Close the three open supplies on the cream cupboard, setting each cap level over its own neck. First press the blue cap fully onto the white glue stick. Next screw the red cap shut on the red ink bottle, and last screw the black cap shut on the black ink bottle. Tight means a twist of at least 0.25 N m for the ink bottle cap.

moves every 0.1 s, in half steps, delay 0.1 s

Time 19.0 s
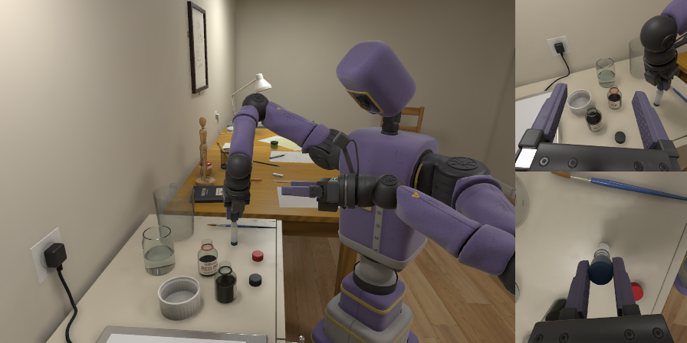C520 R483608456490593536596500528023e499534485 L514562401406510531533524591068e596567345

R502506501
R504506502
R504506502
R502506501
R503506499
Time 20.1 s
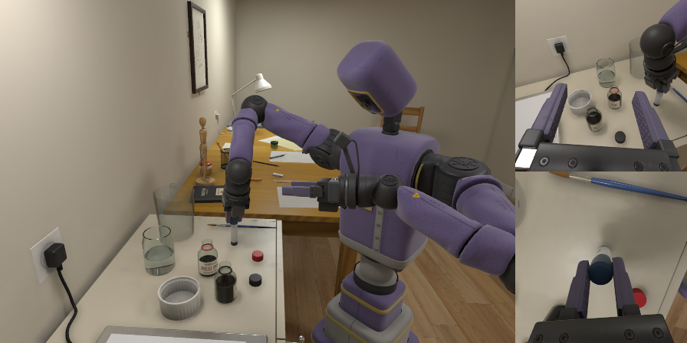C520 R483611456490592537596500528023e498535484 L514562401406510531533524591068e596567346

R504490502
R504486502
R504490500
hold
R502504501
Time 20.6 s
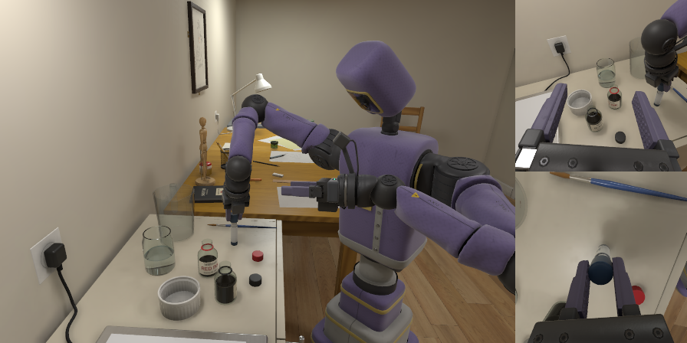C520 R483609456490593536596500528023e498535485 L514562401406510531533524591068e596567345

R502508501
R502506501
R504506502
R504506502
R504506500
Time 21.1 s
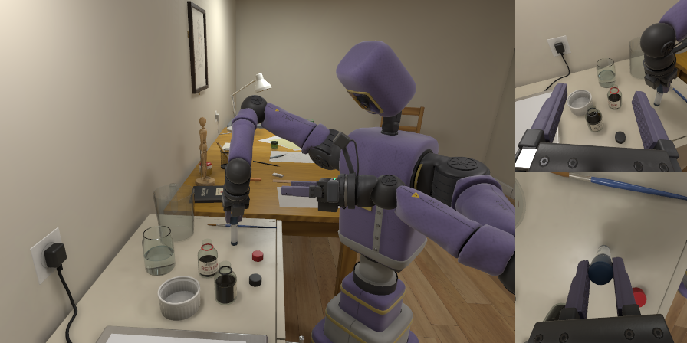C520 R483611456490593536596500528023e498535484 L514561401406510531533524591068e596567346

hold
R504506502
hold
hold
R503498503
R503490503
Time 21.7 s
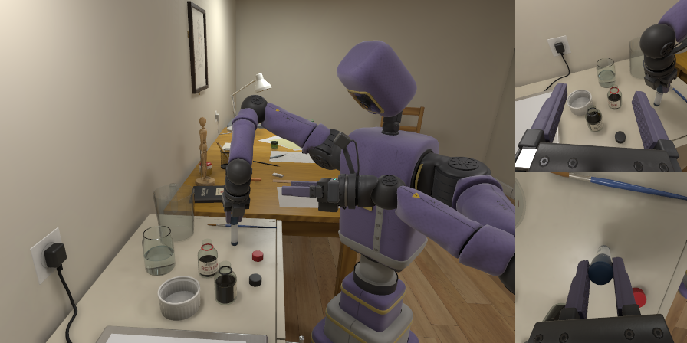C520 R483611456490593536596500528023e498535484 L514562401406510531533524591068e596567345

R501486503
R502490501
R504496502
R504504502
R502508501
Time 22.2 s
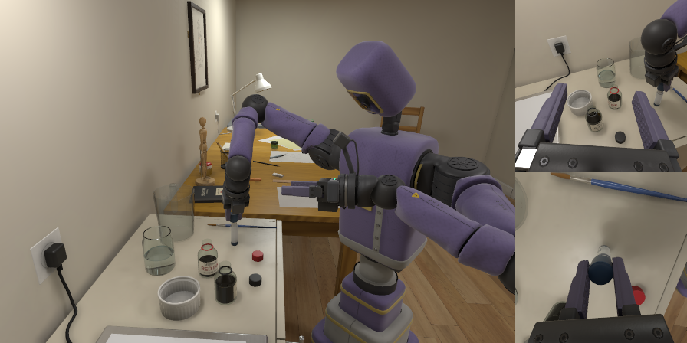C520 R483610456490593536596500528023e498535485 L514562401406510531533524591068e596567345

R502506501
R502506501
R504506502
R504506502
R502506501
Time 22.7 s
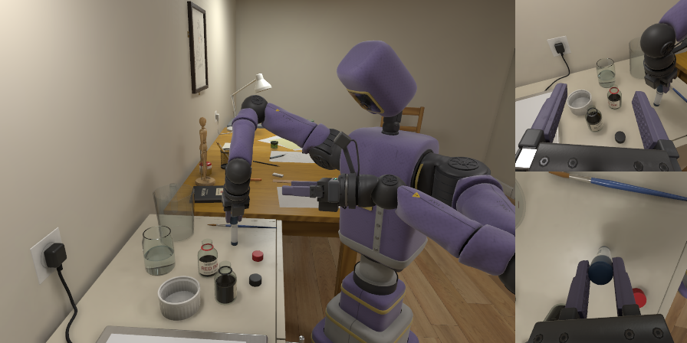C520 R483611456490593536596500528023e498535484 L514561401406510531533524591068e596567346

hold
hold
R504498502
R504490502
R504486502
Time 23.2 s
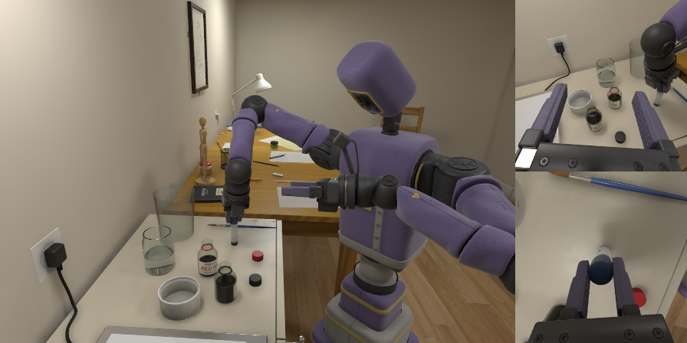C520 R483610456490593536596500528023e498535485 L514562401406510531533524591068e596567345

hold
hold
R504502502
R504506502
R502508501
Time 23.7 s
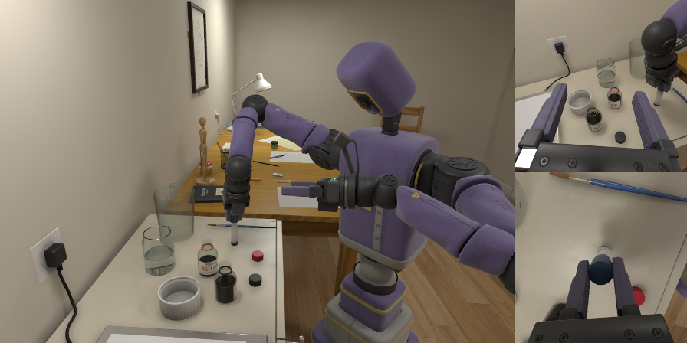C520 R483610456490593536596500528023e498535485 L514562401406510531533524591068e596567345

R503508499
R504506500
R504506502
hold
hold
R501498503
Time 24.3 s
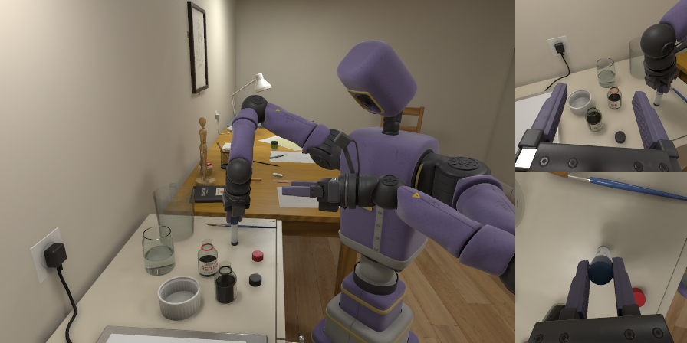C520 R483611456490593536596500528023e498535484 L514562401406510531533524591068e596567346

R501490503
R502486501
R503488499
R503496499
R502504501
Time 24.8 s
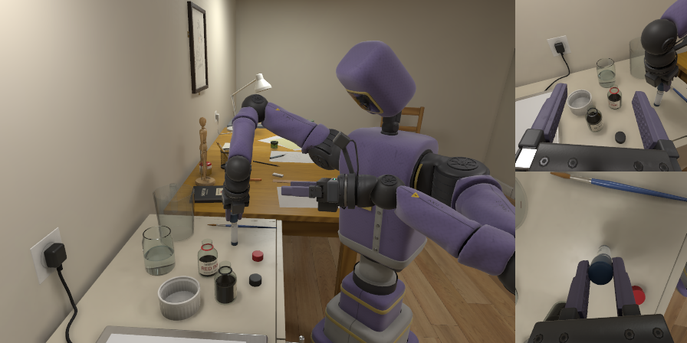C520 R483609456490593536596500528023e498535485 L514562401406510531533524591068e596567345

R502508501
R502508501
R502508501
R504506502
R504506502
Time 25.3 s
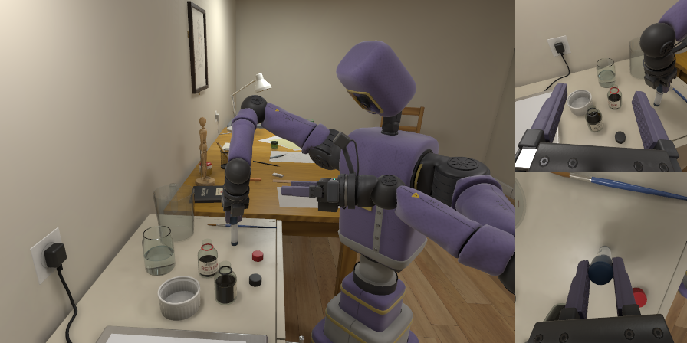C520 R483611456490593536596500528023e498535484 L514561401406510531533524591068e596567346

hold
hold
R504496502
R504484502
R503478503
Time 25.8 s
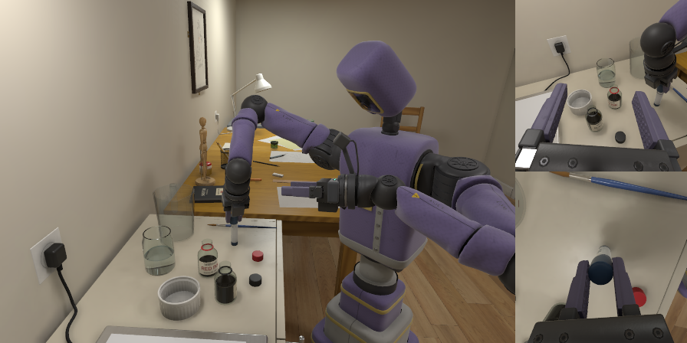C520 R483609456490593536596500528023e498535485 L514562401406510531533524591068e596567345

R504480500
R511486481
R514492464
R509498474
R506498492
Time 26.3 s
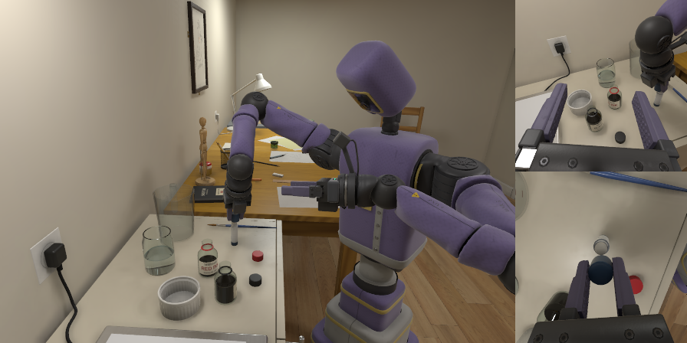C520 R484607450490593536596500528023e498532480 L514562401406510531533524591068e596567345

hold
hold
R498500514
R494502528
R497504527
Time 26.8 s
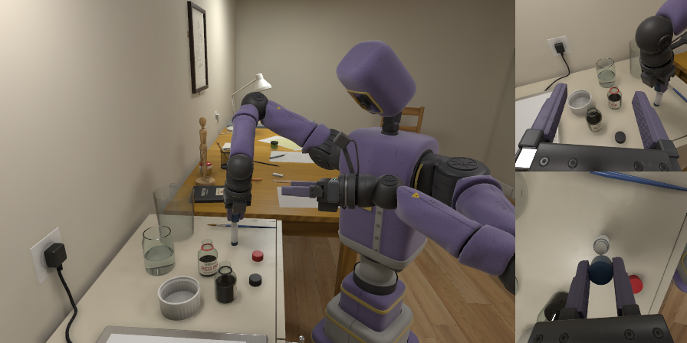C520 R483607453490593536596499528023e499533484 L514562401406510531533524591068e596567345

R499506517
R501506507
R503506503
R504506502
R502506501
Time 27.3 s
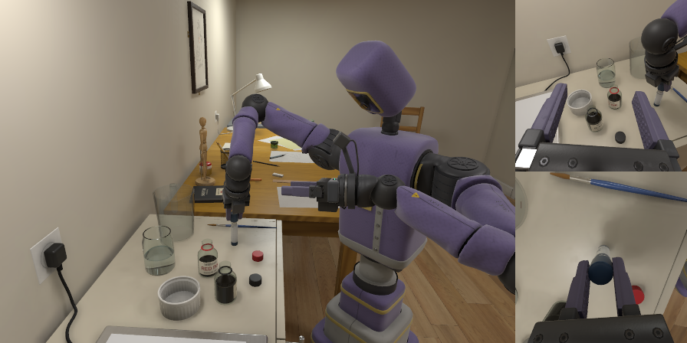C520 R483609456490593536596500528023e498535485 L514562401406510531533524591068e596567345

R502508501
R503508499
R504506500499500502500
R504506502
hold
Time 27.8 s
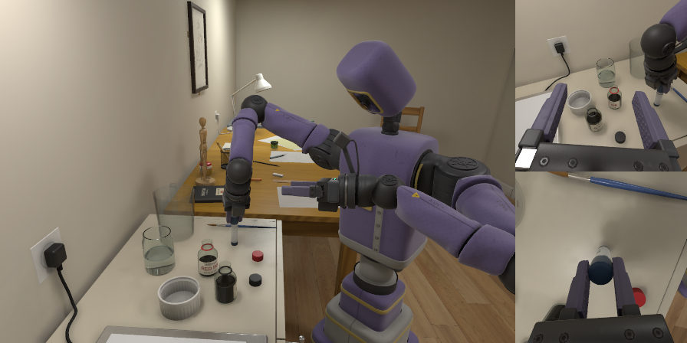C520 R483611456489593536596500528023e498535484 L514561401406510531533524591068e596567346

hold
hold
hold
R502498501
R502492501
R504488502
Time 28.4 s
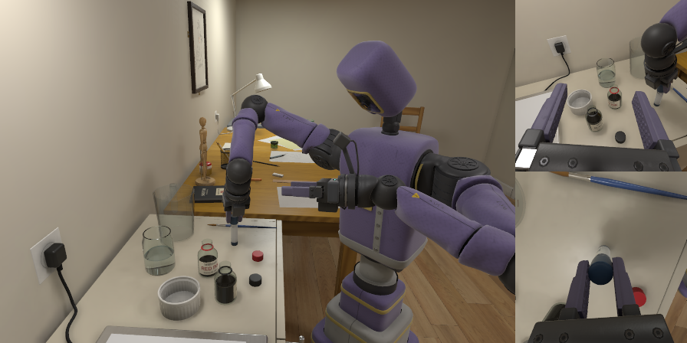C520 R483610455489593536596500528023e498535484 L514562401406510531533524591068e596567345

R505488502
R505496502
R504504502
R502506501
R503506499
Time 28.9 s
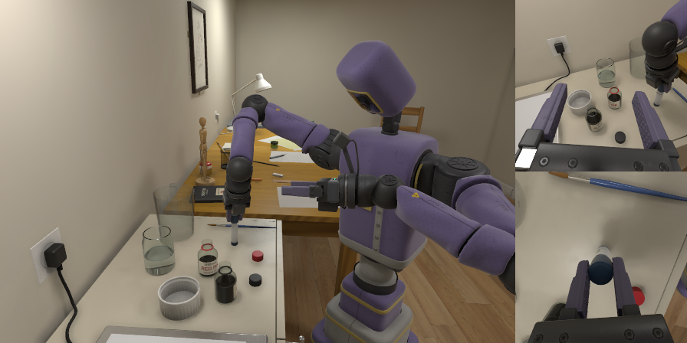C520 R483610456490593536596500528023e498535485 L514562401406510531533524591068e596567345

R503508499
R504506502
R504502502
hold
hold
R502506501
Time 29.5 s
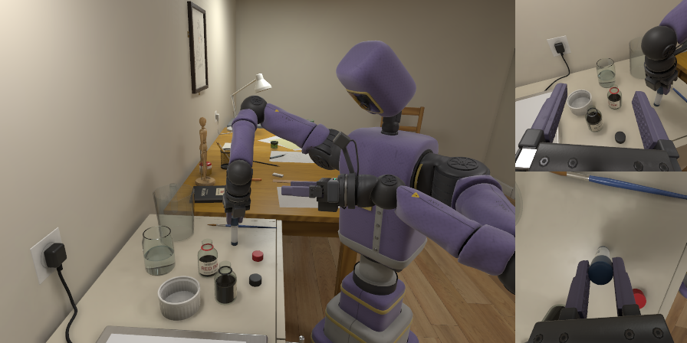C520 R483612456489593536596500528023e498535484 L514562401406510531533524591068e596567345

R501512503
R503514503
R502516505
hold
hold
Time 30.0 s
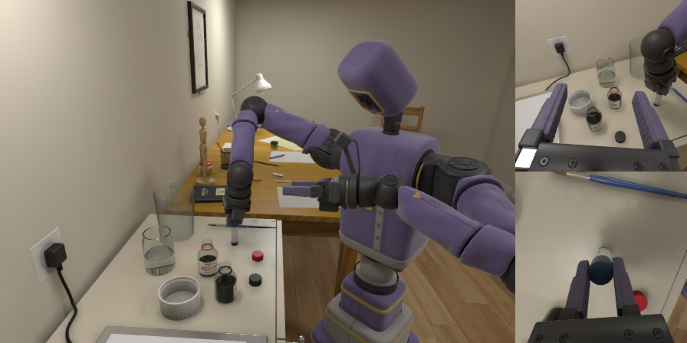C520 R483613456489592536596501528023e497536483 L515561401406510531533524591068e596567346

hold
R503502503
R504490502
R504488502
hold
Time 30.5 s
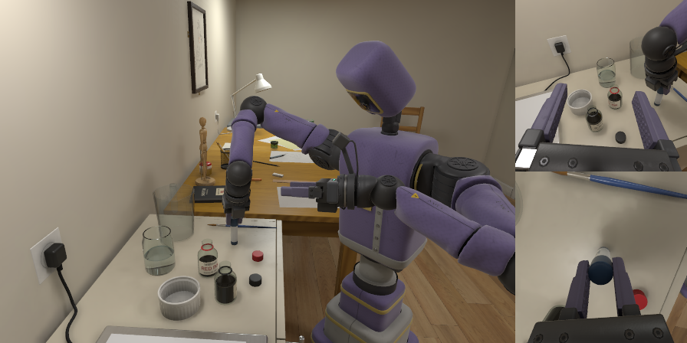C520 R483612456490593536596500528023e498535484 L514562401406510531533524591068e596567346

hold
hold
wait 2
R502496501
hold
R503498499
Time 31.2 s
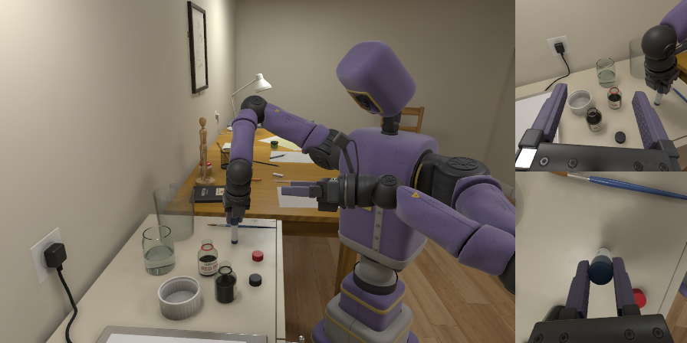C520 R483611456489593536596500528023e498535484 L514562401406510531533524591068e596567345

hold
hold
hold
R502504501
R501510503
R502508501
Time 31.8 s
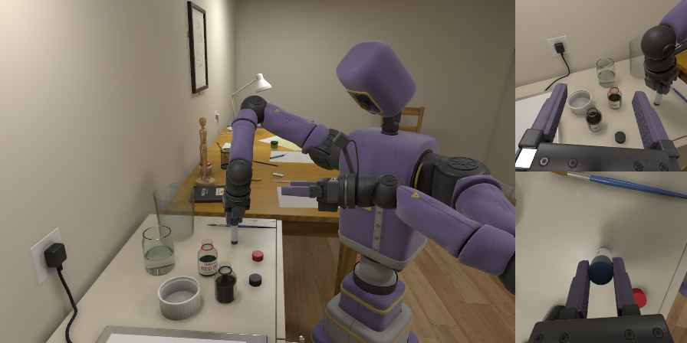C520 R483612456489593536596500528023e497536484 L514562401406510531533524591068e596567345

hold
hold
R502500501500500500530 L502500501500500500495
hold
hold
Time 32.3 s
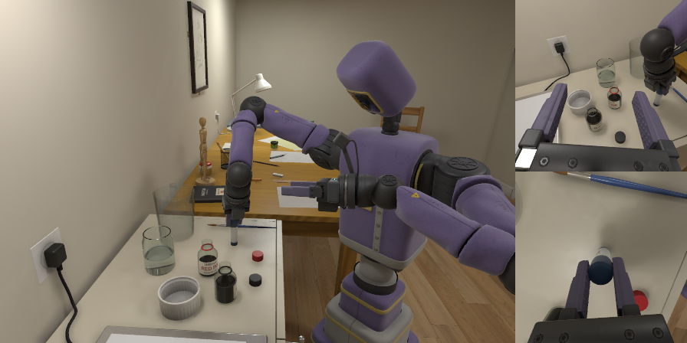C520 R483613455489593536596500528032e497536483 L514562401406510531533524591063e596567346

hold
hold
hold
R504496500498496499500 L504502500
R506480496493480490500 L501526503503498497500
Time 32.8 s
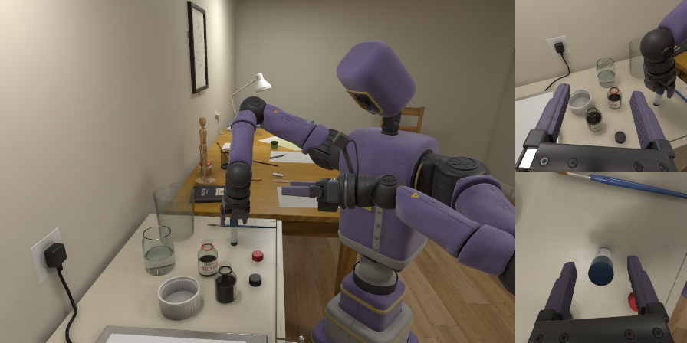C520 R483613455489593535596500529053e497536484 L514562401406510531533524591063e596567346

R510466491490460483500 L497556507506496496500
R522476479486444478500 L499582513507492494500
R538496464481432474500 L504596515508490492500
R550512452477426477500 L504602515510490491500
R557524446478426481500 L502604514510490491500
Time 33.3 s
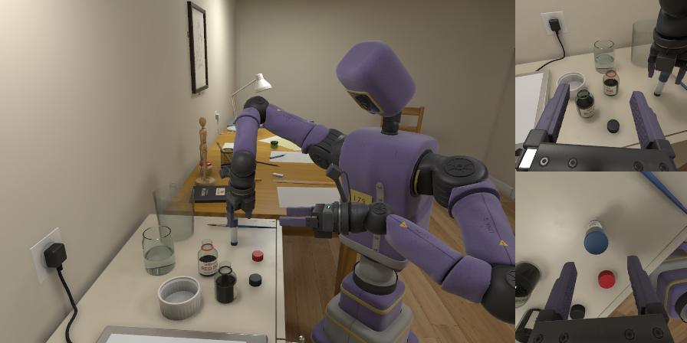C520 R490610448495599516565491576053e499537490 L513585404404514525527515595063e596586352

R554532447478426486500 L505602518510488493500
R547536453477432488500 L509596524510488491500
R533540471485460494500 L520562544511488490500
R517542486495488498500 L524526559511486490500
R509526495 L498510543510488493500
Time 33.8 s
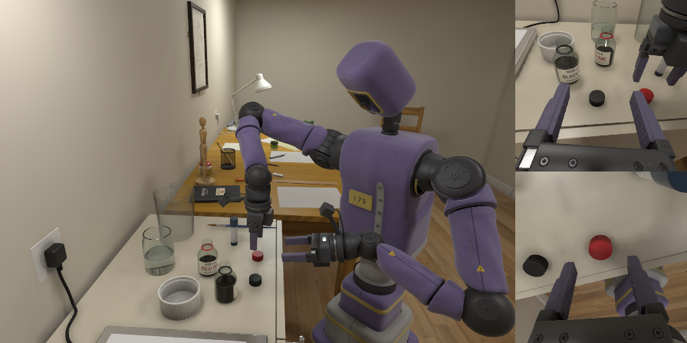C520 R500620438500600500523500597053e495541483 L516605414403520515516503599063e599605366

R504508500 L470508518506494496500
L474504504503498497500
hold
hold
hold
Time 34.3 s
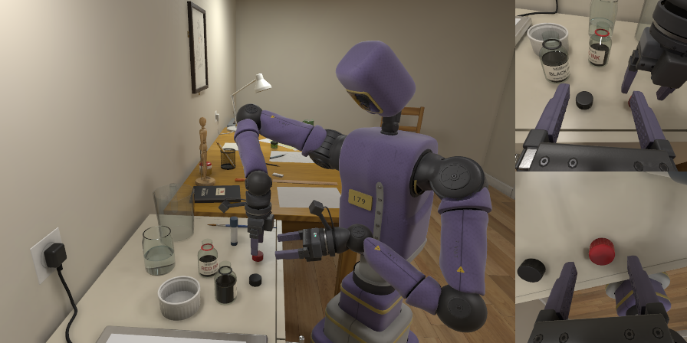C520 R500622437500600500524500597053e495541483 L512606416403521513513499599063e594607369

hold
hold
hold
L504498500
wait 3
R504514502
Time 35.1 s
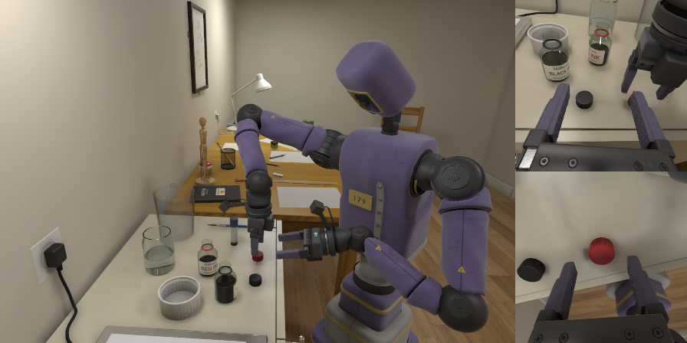C520 R500622437500600500524500597053e495541483 L512606416403521513513499599063e594607369

R504530502
R504532500
R503526499
R502514501
hold
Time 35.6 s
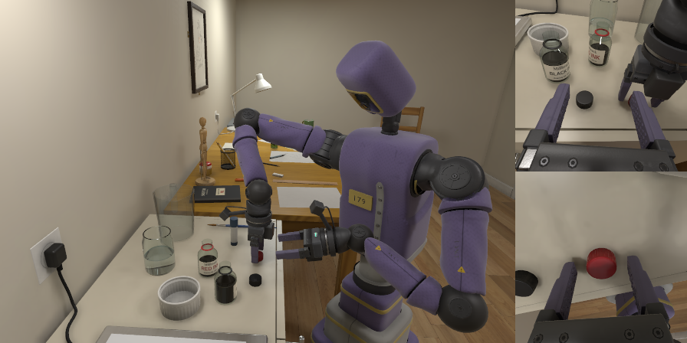C520 R500629437500600500524500597053e493544479 L512606416403521513513499599063e594607369

hold
hold
R504498500500500500471
hold
hold
R502500501
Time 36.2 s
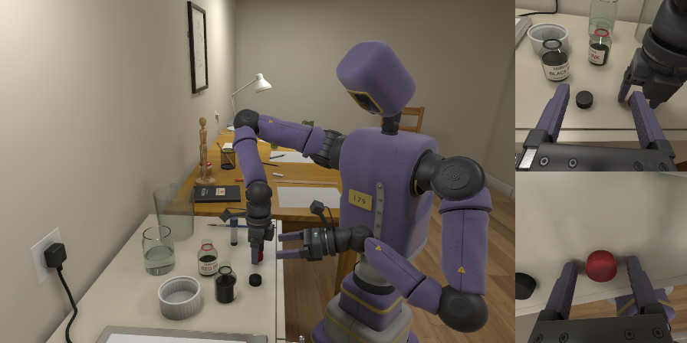C520 R501629437500600500524500597037e493544479 L512606416403521513513499599063e594607369

hold
hold
R498486499500496500500
R492462494500488500500e507488514
R486436492500480500490
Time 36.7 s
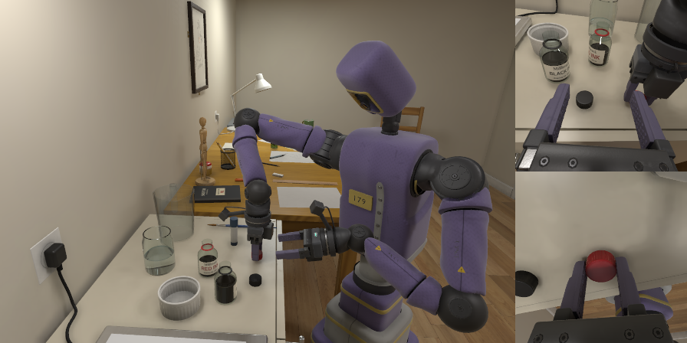C520 R499625437500600500520500598030e494543481 L512606416403521513513499599063e594607369

R483418490500474500500
R476412485500470500500
R467414481500468500500
R453432473500468500500 L488504501
R435456465500468500500 L465510504499498502500
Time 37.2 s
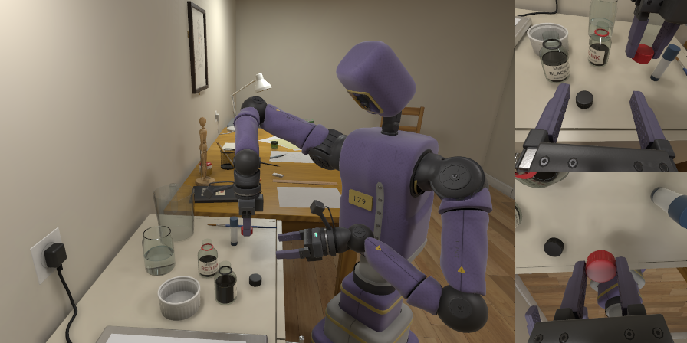C520 R490604432501600500492500600029e498535484 L511606416403521513513499599063e593607370

R422478459499468502500 L442516507
R418492457499470502500 L426520509
R431502463499474502500 L419522510
R455512473499482502500 L419522510
R475512487498490504500 L432518509
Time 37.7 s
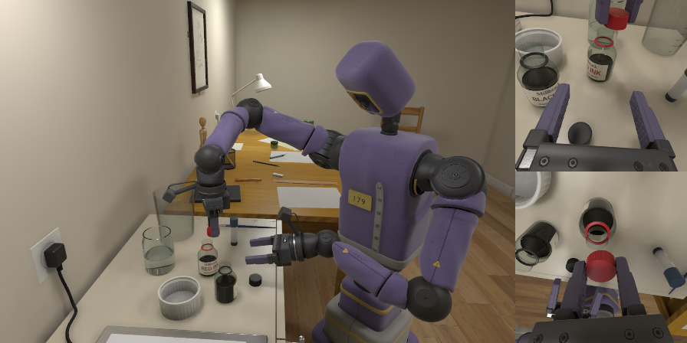C520 R471603422501600500467500595029e494537470 L490613419403521512512500599063e579607377

L451512507
R503500499 L472508505
L490502502
hold
hold
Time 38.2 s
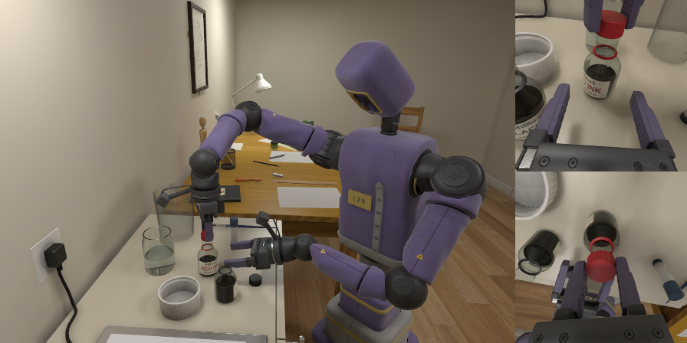C520 R469603421500600500466500594029e494537470 L482615420403521512513500599063e574606381

hold
L483502503
L462508507
L453512508
L456512507
L463512505
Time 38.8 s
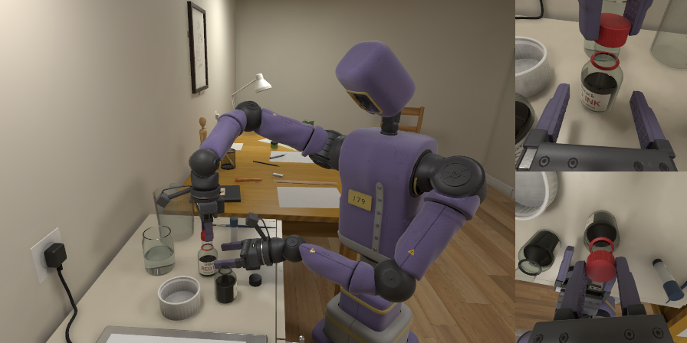C520 R469604421500600500466500594029e494537470 L473617421403521512513500599063e567603388

L468508503499500502500
L483504503
L497500501
hold
hold
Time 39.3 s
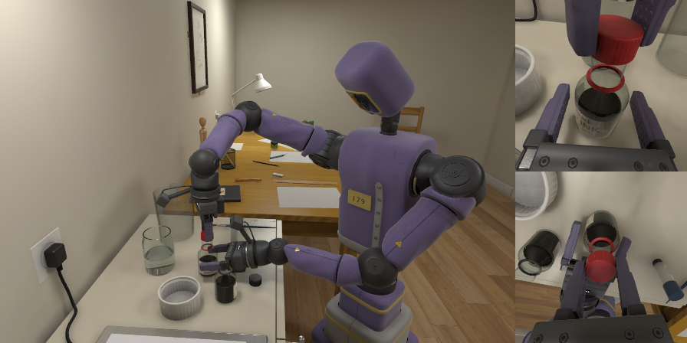C520 R469603421500600500466500594029e494537469 L467619422403520512513500599063e564602392

hold
hold
L504496500
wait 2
L504496500500500500460
L504496500500500500460
